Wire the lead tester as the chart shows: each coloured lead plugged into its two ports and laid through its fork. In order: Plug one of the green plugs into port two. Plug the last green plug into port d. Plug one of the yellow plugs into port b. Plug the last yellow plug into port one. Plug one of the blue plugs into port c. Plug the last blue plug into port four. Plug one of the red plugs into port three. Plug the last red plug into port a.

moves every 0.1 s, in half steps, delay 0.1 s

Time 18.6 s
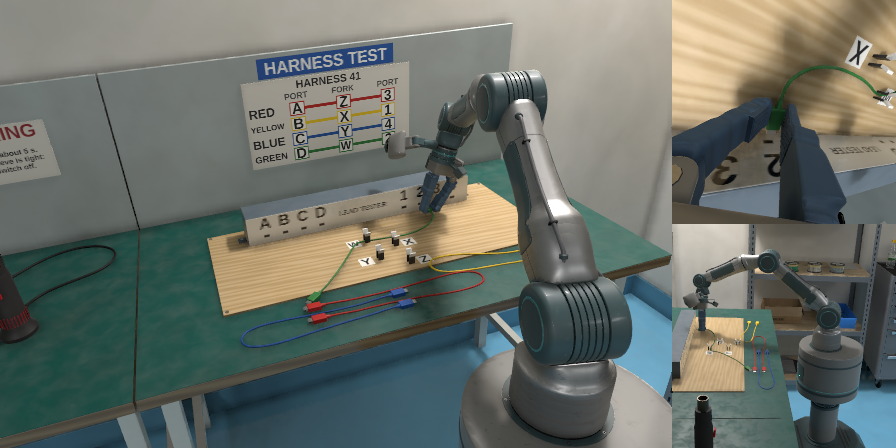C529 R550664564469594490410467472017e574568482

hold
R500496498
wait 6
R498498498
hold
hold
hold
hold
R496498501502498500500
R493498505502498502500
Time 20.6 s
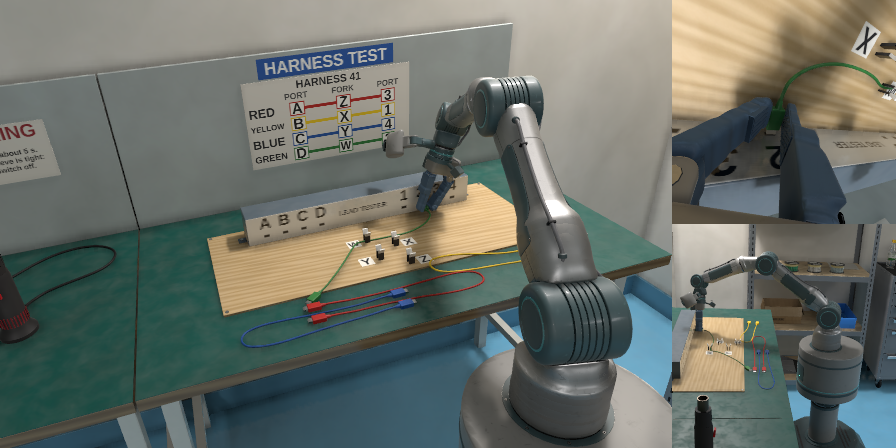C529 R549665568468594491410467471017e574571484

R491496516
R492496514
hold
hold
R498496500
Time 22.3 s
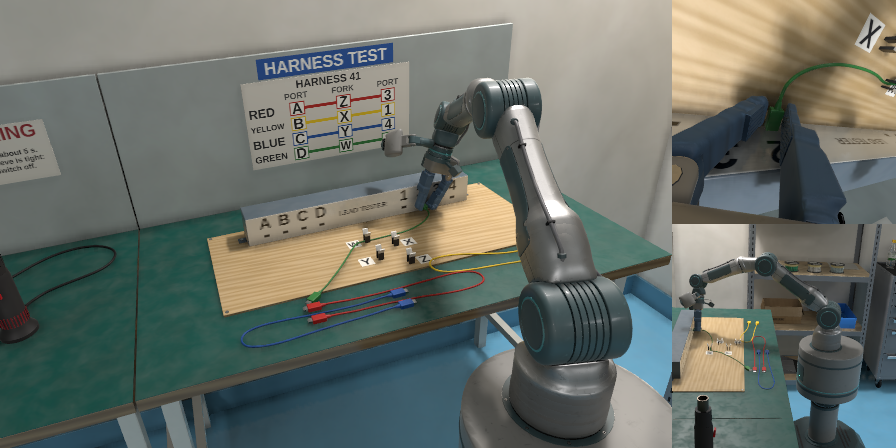C529 R548665569468594491410467471022e573572485

R489444453500484500500
R472454426500468498518
R450470406500450498500
R432486399500436498500
R423496396500430498500
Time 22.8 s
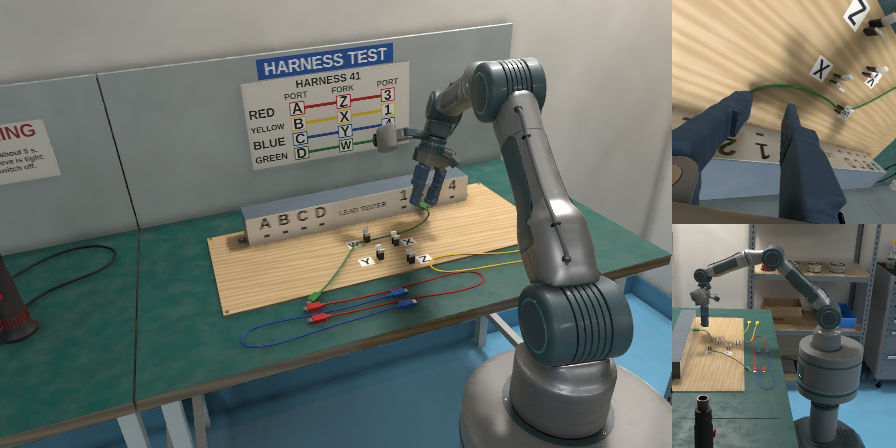C529 R541655553472595484421468448040e570561476

R421498396500428498500
R425496396501428498500
R424496397501428498500
R422496399499428497500
R422498400500428497500
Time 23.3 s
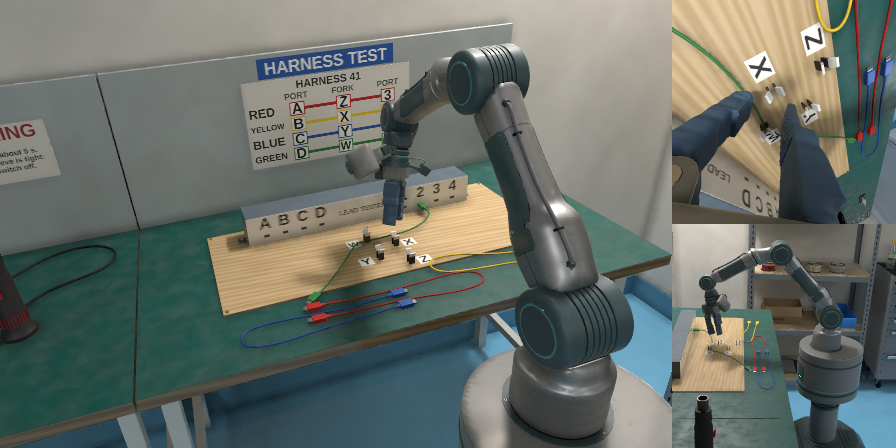C529 R521654528488596473467471410040e558553464

R423498403501428499500
R424496402502428499500
R424496404500430500500
R422496403500430500500
R422496407500430500500
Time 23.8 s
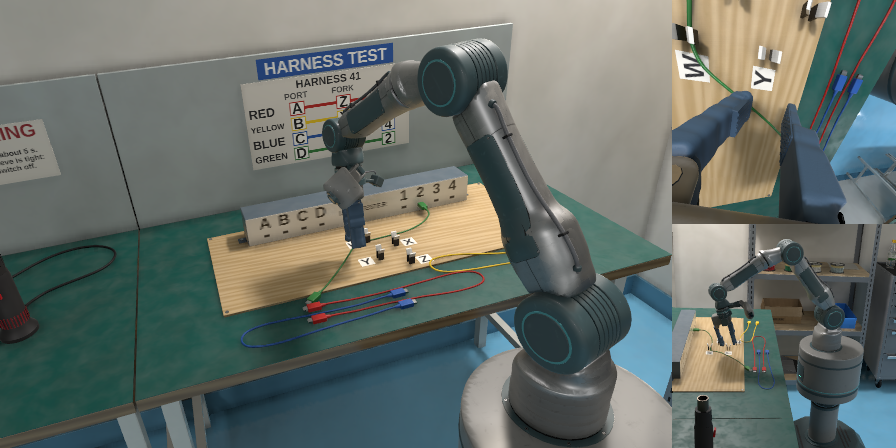C529 R501654503508596474528472408040e545549452

R425498408500432500500
R432506418500440502500
R445512431500448502500
R460516449499460502500
R471516461500472500500
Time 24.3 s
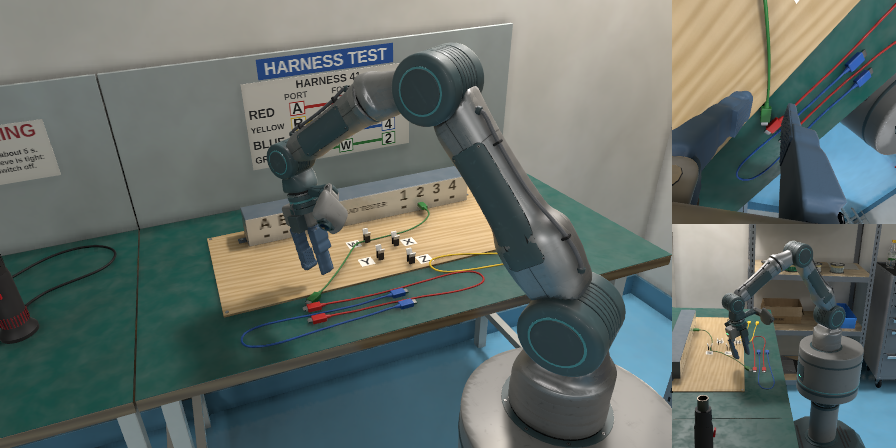C529 R483656482521596483572473436040e534548440

R484514478499484502500
R494510490499492502500
R501506498
hold
hold
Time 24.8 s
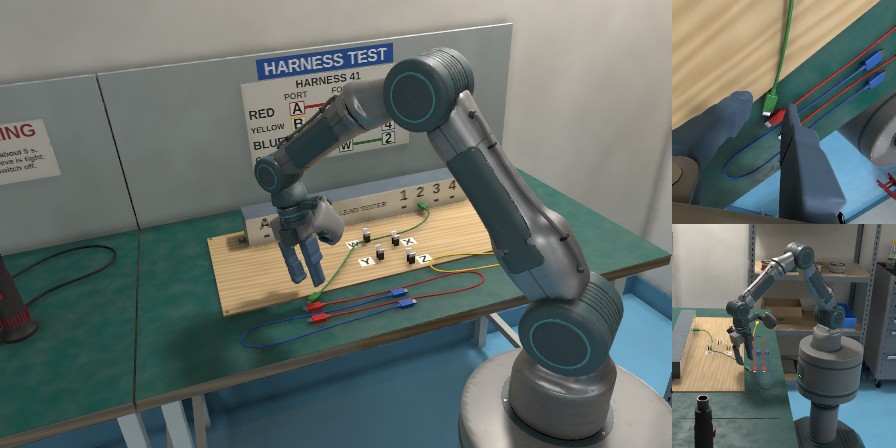C529 R479659478522596485579473445040e530549438

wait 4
R504498500
hold
R504496500
hold
hold
